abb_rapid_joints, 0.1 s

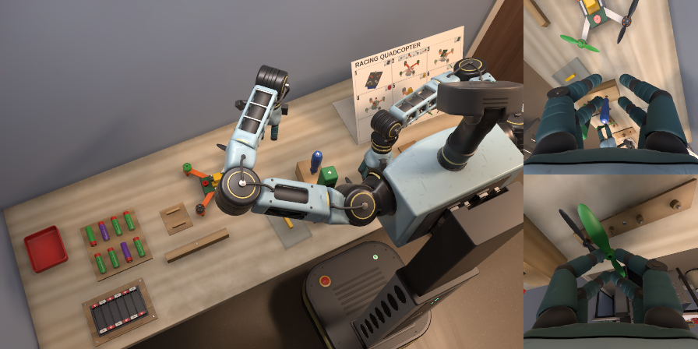R joints 69 26 -97 124 -98 77 31, 218 6 87, -31 14 -94, -40 -92 -1, 8, tips 19 -13 130, 19 11 130, -19 5 131, -19 -6 130. L joints 122 67 -111 115 -76 92 16, 422 281 270, 0 0 -100, 86 -50 0, 22, tips 19 19 131, 19 -19 131, -19 -18 131, -19 19 131. Torso joints 724. Base. Camera -275 679 1477, 42 -23 -88, -44 -90 3
T_ROB_R: MoveAbsJ [69.1,25.7,-96.5,124.2,-97.6,77.1,31.0], vmax, fine, tool0;
T_ROB_R: g_MoveTo 7.7;
T_ROB_R: Set_thumb [18.8,-12.6,130.2];
T_ROB_R: Set_index [18.6,11.3,130.4];
T_ROB_R: Set_middle [-18.6,4.5,130.6];
T_ROB_R: Set_ring [-18.6,-6.3,130.4];
T_ROB_L: MoveAbsJ [121.7,67.1,-111.4,114.9,-76.1,92.2,15.7], vmax, fine, tool0;
T_ROB_L: g_MoveTo 22.4;
T_ROB_L: Set_thumb [18.9,19.3,130.8];
T_ROB_L: Set_index [18.6,-19.4,130.9];
T_ROB_L: Set_middle [-18.6,-18.4,131.4];
T_ROB_L: Set_ring [-18.6,18.8,131.0];
Set_torso [723.5];
Set_base [0.0,0.0,0.0];

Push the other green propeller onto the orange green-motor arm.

T_ROB_R: MoveAbsJ [71.6,26.8,-90.8,124.4,-93.5,78.1,39.7], vmax, fine, tool0;
T_ROB_R: g_MoveTo 0.0;
T_ROB_R: Set_thumb [18.8,-3.1,126.5];
T_ROB_R: Set_index [18.6,-3.2,123.9];
T_ROB_R: Set_middle [-18.6,-10.6,122.5];
T_ROB_R: Set_ring [-18.6,7.2,123.2];
T_ROB_L: g_MoveTo 22.3;
T_ROB_L: Set_thumb [18.9,19.1,130.8];
T_ROB_L: Set_index [18.6,-19.3,131.2];
T_ROB_L: Set_middle [-18.6,-17.9,131.0];
T_ROB_L: Set_ring [-18.6,19.5,131.3];
Set_base [-0.1,0.0,0.0];
